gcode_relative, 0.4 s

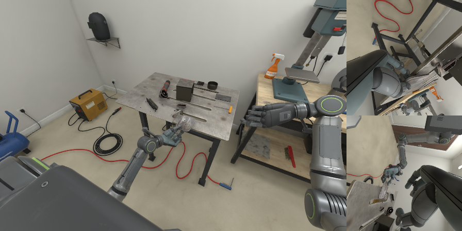R 686 -69 1095, 44 74 -50, -86 51 0, 39, tips 18 17 138, 18 94 139, 8 52 89, -11 48 79, -25 47 71. L 645 246 907, 88 -40 24, -23 8 97, 0, tips 19 -45 148, 32 -63 149, 1 -63 148, -11 -44 76, -24 -45 69. Head 26 42. Camera 132 38 1511, 66 33 -67, 44 -90 0

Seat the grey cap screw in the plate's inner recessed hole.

T1 G91 G1 X0.0 Y0.0 Z0.0 A0.0 B0.0 C0.0 S38.6
T2 G91 G1 X-0.3 Y-0.1 Z-7.4 A1.3 B2.3 C-0.1 S0.0
